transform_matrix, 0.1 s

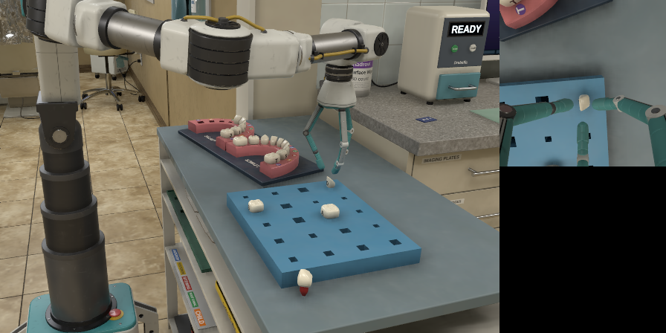R 597 -320 85, 0 0 -100, 83 -56 0, 28, tips 0 -21 200, 18 10 199, -17 10 200. Base. Camera 66 -1328 527, 29 88 -37, 95 -31 2
matrix: 0.564 0.826 0.001 0.597 0.826 -0.564 0.003 -0.320 0.003 -0.001 -1.000 0.085; gripper: 0.028; thumb: 0.000 -0.021 0.200; index: 0.018 0.010 0.199; middle: -0.017 0.010 0.200
base: 0.000 0.000 0.000

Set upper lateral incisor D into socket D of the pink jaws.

matrix: 0.565 0.825 0.001 0.599 0.825 -0.565 0.003 -0.320 0.003 -0.001 -1.000 0.076; index: 0.018 0.010 0.200; middle: -0.017 0.010 0.199
